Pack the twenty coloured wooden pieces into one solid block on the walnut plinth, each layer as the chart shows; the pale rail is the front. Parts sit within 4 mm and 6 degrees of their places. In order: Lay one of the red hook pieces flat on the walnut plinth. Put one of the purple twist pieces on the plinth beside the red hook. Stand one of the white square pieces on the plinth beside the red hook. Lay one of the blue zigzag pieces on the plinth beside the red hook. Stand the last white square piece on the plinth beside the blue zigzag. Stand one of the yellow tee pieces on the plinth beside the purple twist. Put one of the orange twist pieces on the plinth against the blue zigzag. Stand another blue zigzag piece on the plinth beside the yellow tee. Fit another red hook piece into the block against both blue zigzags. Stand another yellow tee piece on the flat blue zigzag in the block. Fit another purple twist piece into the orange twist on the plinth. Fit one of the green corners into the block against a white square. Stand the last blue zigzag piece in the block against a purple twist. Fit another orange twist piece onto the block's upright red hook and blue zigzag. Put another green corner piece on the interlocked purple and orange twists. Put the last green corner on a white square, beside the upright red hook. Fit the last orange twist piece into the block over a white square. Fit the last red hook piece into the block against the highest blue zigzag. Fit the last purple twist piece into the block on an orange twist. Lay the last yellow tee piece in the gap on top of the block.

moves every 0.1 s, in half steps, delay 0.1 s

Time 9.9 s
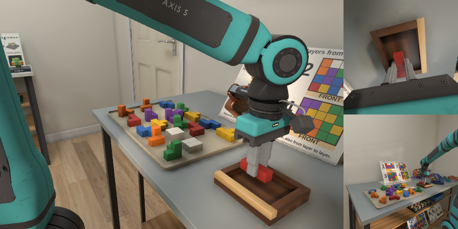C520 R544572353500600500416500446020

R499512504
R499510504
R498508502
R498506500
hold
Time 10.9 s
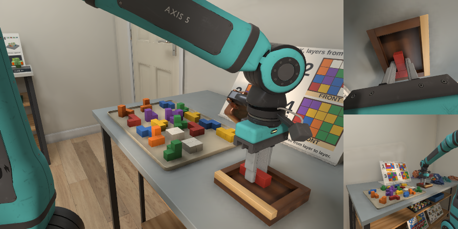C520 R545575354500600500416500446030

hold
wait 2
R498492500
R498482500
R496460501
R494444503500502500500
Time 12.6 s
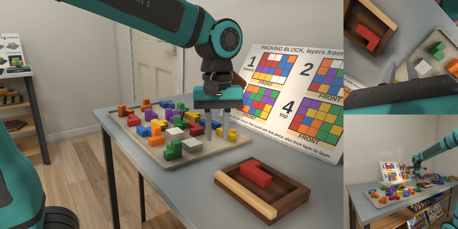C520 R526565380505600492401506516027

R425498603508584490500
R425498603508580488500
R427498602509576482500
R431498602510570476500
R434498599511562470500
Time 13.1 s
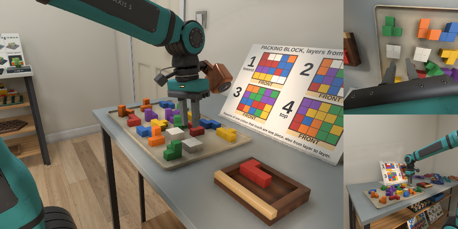C520 R511565402510599493428512568027

R438496596514554463500
R439496594519544458500
R443496593524536453500
R444494595530526450500
R444494599538520449500
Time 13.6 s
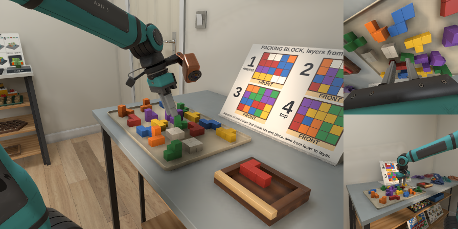C520 R498564422537593496462519590027

R446492599544510450500
R449492590545502454500
R458492572538496463500
R470494550526496477500
R484496527516496489500
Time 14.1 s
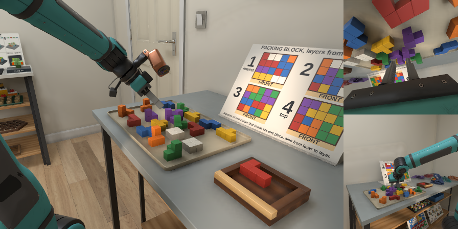C520 R488563440566574516472504596027

R494498511
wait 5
R500498498
hold
hold
R506504499
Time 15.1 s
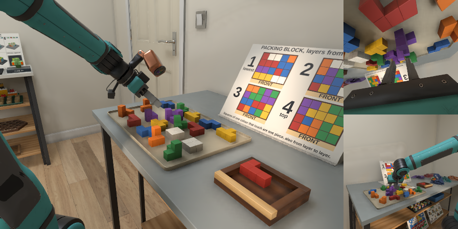C520 R487563443567571521470500596027

R514514502
R532532507
R543544513
R543544513
R532532509
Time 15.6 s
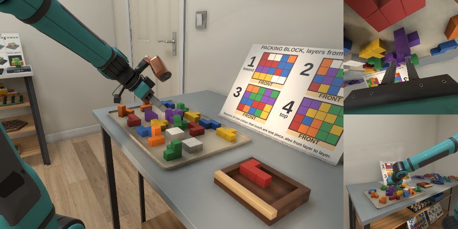C520 R492569444567571521470500596027

R517516503
hold
hold
hold
R498498498500500498472
hold
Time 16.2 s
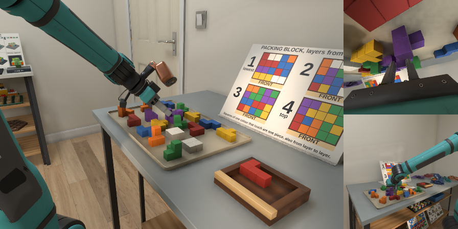C520 R496572445567571521470500596027

hold
R500498500
hold
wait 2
R500490498
R500476498
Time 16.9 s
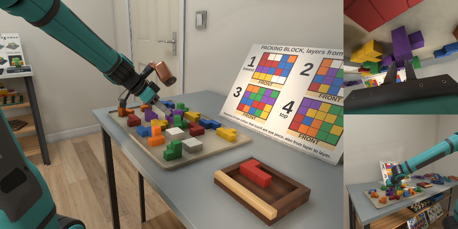C520 R496572445568571521470501596020

R500442498
R500412498
R504396489501498504500
R512402478499498506500
R529432448497498515500
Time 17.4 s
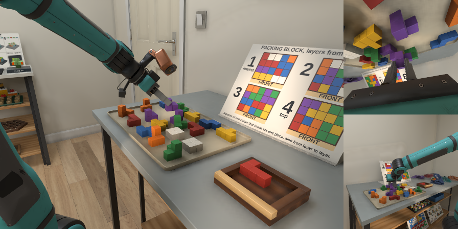C520 R496560445567571521470500595020

R545464421492496524500
R558490400491496530500
R559500396489494530500
R559502396489494530500
R557504397486494533500
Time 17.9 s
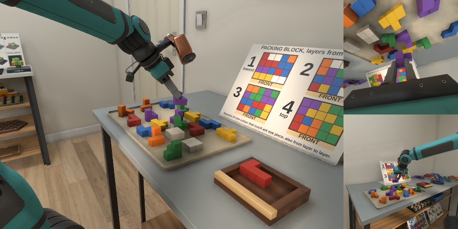C520 R505552430554582519467499594020

R555504397486494535500
R555506397484494537500
R553506397481492542500
R553506395476492549500
R556504389473490555500
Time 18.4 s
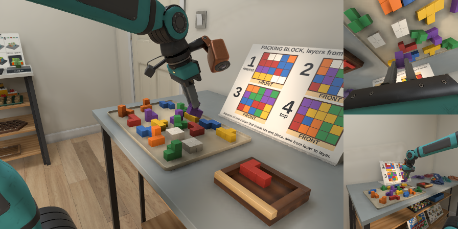C520 R516553408529595513462499593020

R561504375467488565500
R567504360462486574500
R571500347455486581500
R574498343454484583500
R573494347453484579500
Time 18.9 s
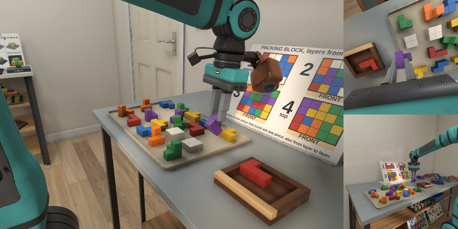C520 R529554382483598492454499589020

R567498362456486573500
R552514393463488555500
R536532427472492539500
R517538460
R507532481490496510500
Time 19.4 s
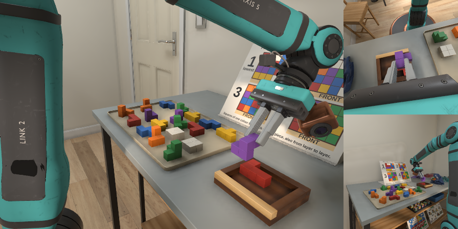C520 R542556356443575466447498585020

R501518494
hold
hold
hold
hold
hold
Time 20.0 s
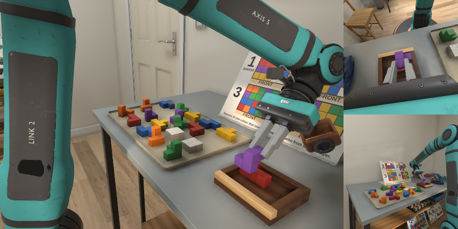C520 R544561354440571462446500584020

R496498501
R496496503
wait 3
R496500499
R496504499
R495508497
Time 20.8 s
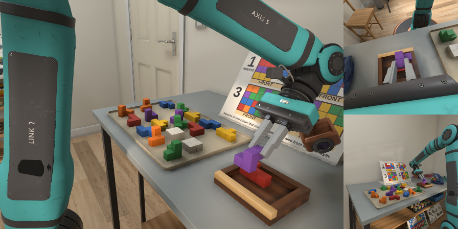C520 R543561354440570462446500584020

R497510496
R497510496
R498512498
hold
R498506500
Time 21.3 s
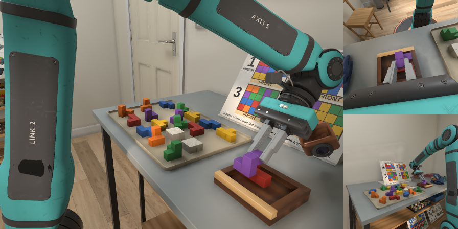C520 R543563353440570462446500584020

R498506500
R498508500
R498510500
R498512500
R496512503
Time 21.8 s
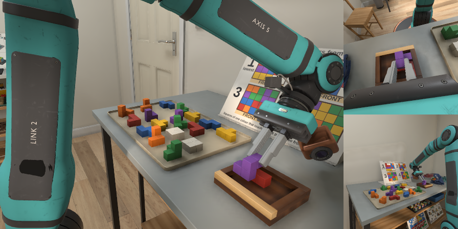C520 R543565353440570462446500584020

R497512505
R497510505
R498508502
R498506502
hold
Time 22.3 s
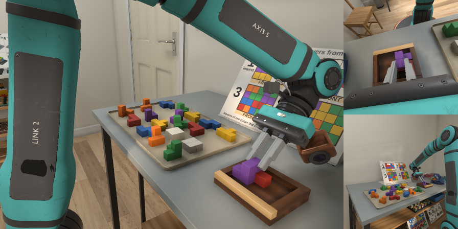C520 R543568354440570461446500584020

hold
hold
R498498500502502500510
R498498500502502500507
hold
hold
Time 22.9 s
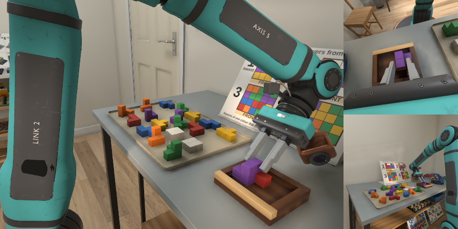C520 R543568354440570462446500584027

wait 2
R500494502
R507486507
R519472515500498498500
R526462522502496498500
R521462527505490491500
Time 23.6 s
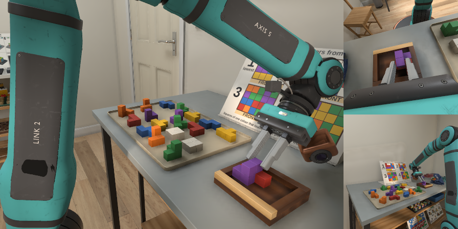C520 R545567355440571462446500584027

R509474529511482484500
R486490535522468474500
R469504542533456466500
R454510551542446460500
R449512554549440457500
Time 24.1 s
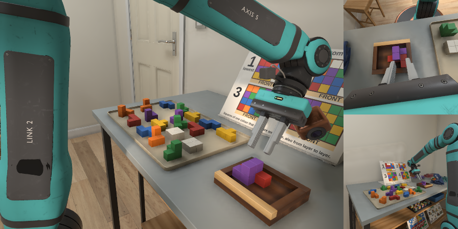C520 R546563362456581461433499574027

R445512558556438460500
R444512563560436463500
R440512565564436470500
R438510566565436476500
R435508566568438484500
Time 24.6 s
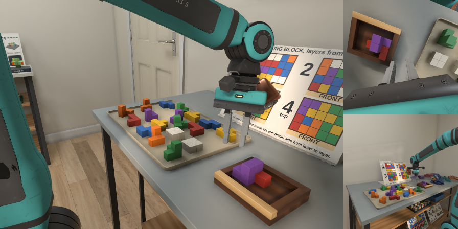C520 R535566374493599486407499537027

R433506567569438490500
R431504567570438496500
R429502567569436502500
R426500566568438508500
R426500562568438515500
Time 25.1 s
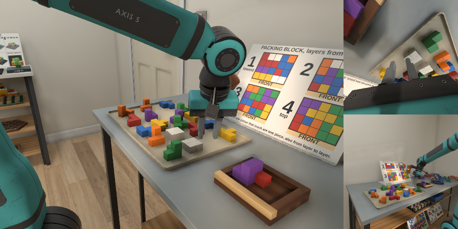C520 R521567388496594533400499491027

R430498553560446518500
R441498543550454518500
R456496528533468514500
R473496517520480511500
R487498506509490506500
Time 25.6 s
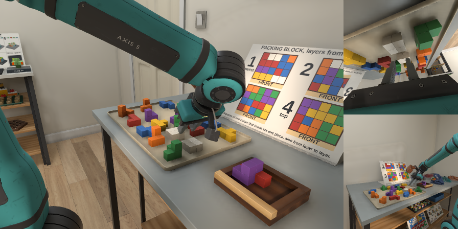C520 R508568399470574560411501455027

hold
hold
hold
hold
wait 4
R498500498500500500523
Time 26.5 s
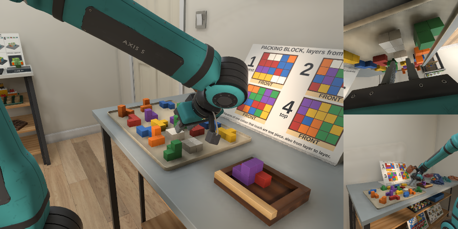C520 R507568400465571562413500451027

R496502501
R492512510
R487522521
R481536532
R476542539
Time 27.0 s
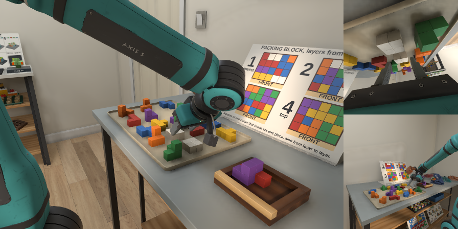C520 R505570402465571562413500451050

R479536532
R484524523
R492510510
hold
R498500500
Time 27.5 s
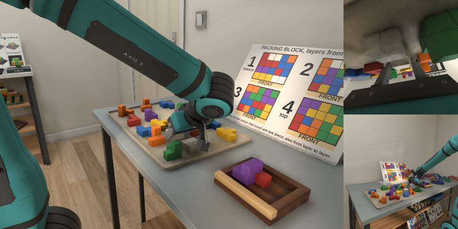C520 R502576408465571562413500451050

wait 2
R500498498500500500460
R500498498500500500460
R500498498500500500460
R498498500500500500490
R498498500500500500490
R498498500500500500490
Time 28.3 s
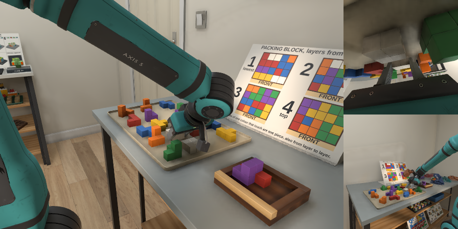C520 R502577408465571562413500451042

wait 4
R498488498
R499476496
R505456491495502505500
R513446483486504511500
R527448469472510523500
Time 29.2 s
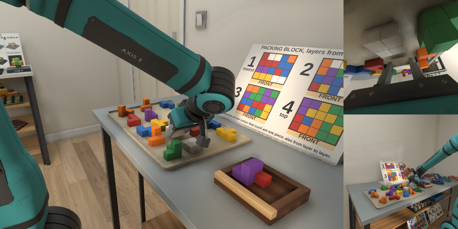C520 R503572407465571561412498452042

R540460452457516532500
R554470436442522539500
R562472428432526540500
R565472421425530538500
R567470421422534532500
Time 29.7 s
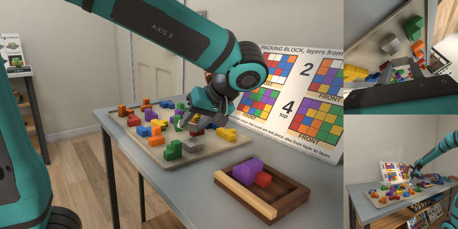C520 R513565396453579540412462471042

R567468421421536526500
R569468421420536520500
R569468421420538516500
R569468421419538512500
R569466421418540506500
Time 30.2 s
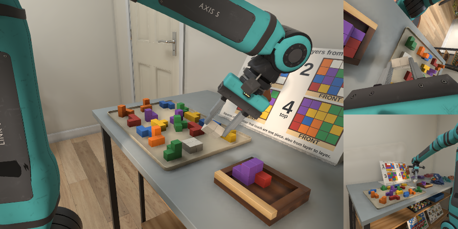C520 R527558380445583507420445523042

R570466423417540502500
R572466422418540498500
R570466425420540494500
R567470429423536491500
R558476437431532490500
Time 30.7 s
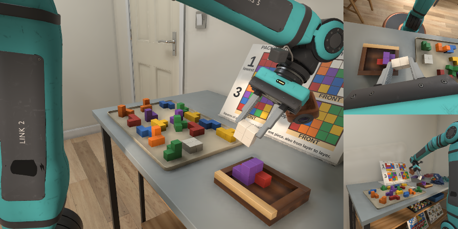C520 R542552363441578477435472571042

R542500452448524491500
R527522467464516494500
R513532481481508495500
R505528493
R500516498
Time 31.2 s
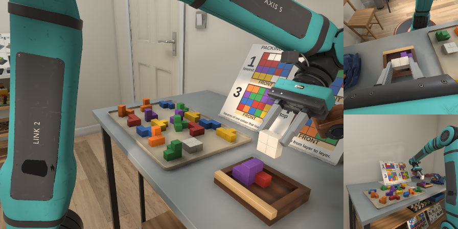C520 R550554355440571462446499584042

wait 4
R498498500
hold
hold
R498500500
R500504498
R502510498
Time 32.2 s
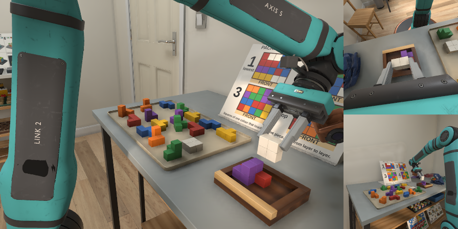C520 R550555355441571462446500584042

R502512498
R500512500
R498512500
R496512501
R498512500
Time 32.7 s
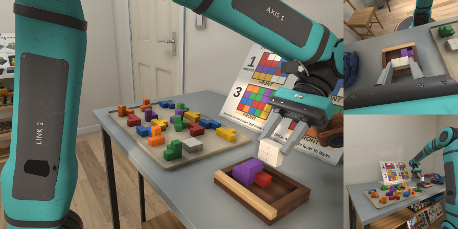C520 R551558355441571462446500584042

R498512500
R498512500
R498512500
R498512500
R498512500
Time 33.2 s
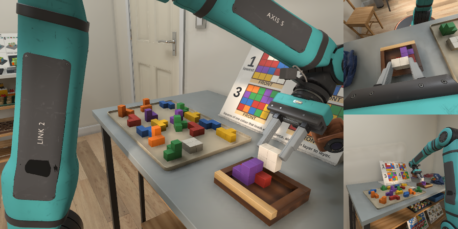C520 R551561355441571462446500584042

R498512498
R496510499
R494508499
R492506499
R494506501
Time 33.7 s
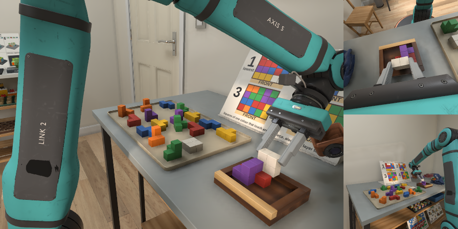C520 R551564355441571462446500584042

R496508501
R498510500
R498512500
R498512502
R498512502
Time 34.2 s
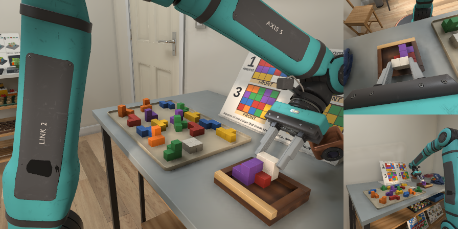C520 R550567355441571462446500584042

R498508502
R498506500
hold
hold
R498500498500500500510
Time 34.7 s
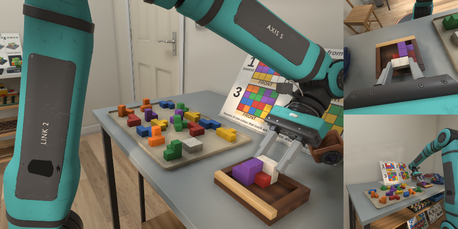C520 R550569355441571462446500584042

R498500498500500500507
hold
hold
hold
hold
hold
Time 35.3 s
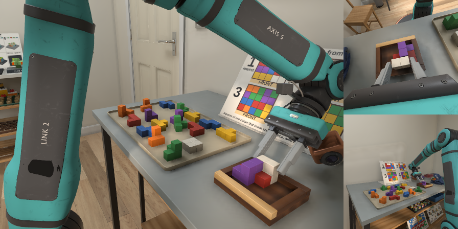C520 R550569355440571462446500584049

hold
R496496501
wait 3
R503492504
R507486507
R519472515
R522462522
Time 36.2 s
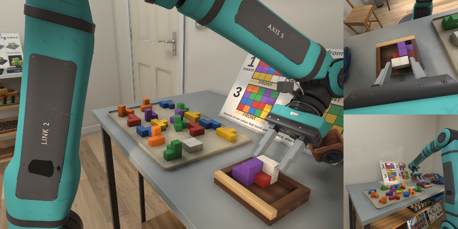C520 R551568356440571462446500584049

R512460532502500498500
R487468543503500493500
R447480556508500488500
R411492571511500482500
R383498584515500479500
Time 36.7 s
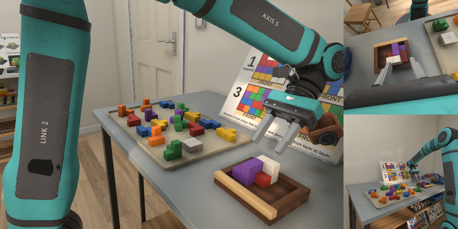C520 R549562364443574464446500584049

R370502590516500477500
R362502593518500475500
R360504596518500475500
R361502598518500475500
R361502598516500477500
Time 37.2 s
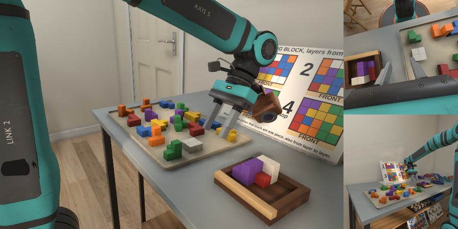C520 R522562383458586472445501584049

R361500598517500479500
R360500596515500481500
R360500596515502481500
R364502591515502483500
R378500582514502485500
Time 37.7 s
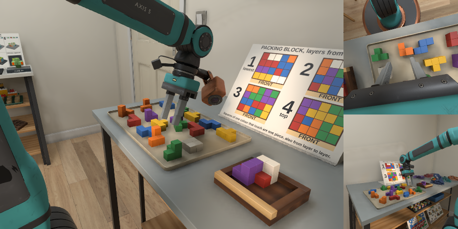C520 R494563404472594480445501583049

R400500566510500490500
R431498547507502495500
R458500528506502497500
hold
R492498503
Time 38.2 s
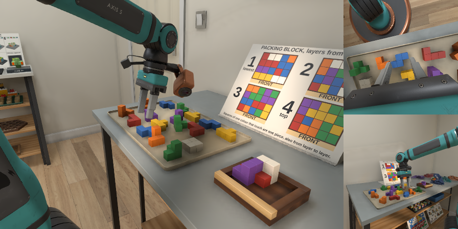C520 R477563415479597485445501584049

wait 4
R500500498
R502500498
hold
hold
hold
